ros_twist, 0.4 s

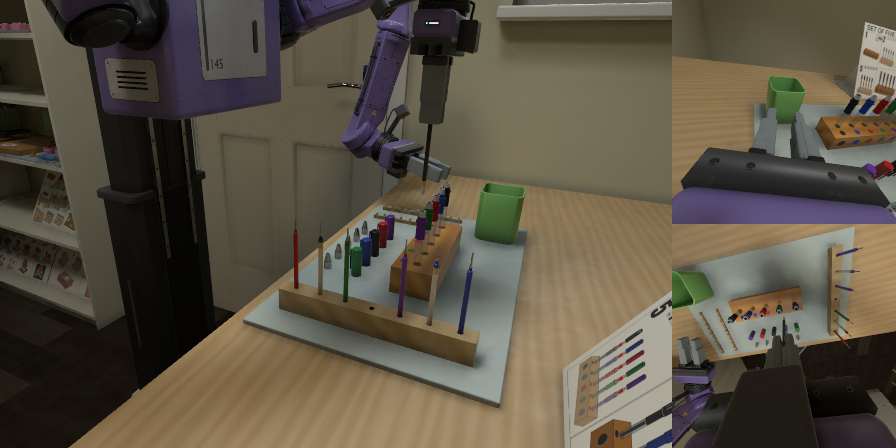R 518 -110 259, -1 -1 -100, -4 -100 1, 5. L 494 165 109, 93 -29 -21, -30 -96 0, 23. Base. Camera 630 -701 333, -36 86 -37, 92 40 2

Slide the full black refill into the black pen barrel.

right_twist: {linear: {x: 0.027, y: 0.228, z: -0.002}, angular: {x: 0.00, y: 0.00, z: 0.00}}
right_gripper: {position: 0.000}
left_twist: {linear: {x: 0.000, y: 0.000, z: 0.000}, angular: {x: 0.00, y: 0.00, z: 0.00}}
left_gripper: {position: 0.023}
cmd_vel: {linear: {x: 0.000, y: 0.000}, angular: {z: 0.000}}
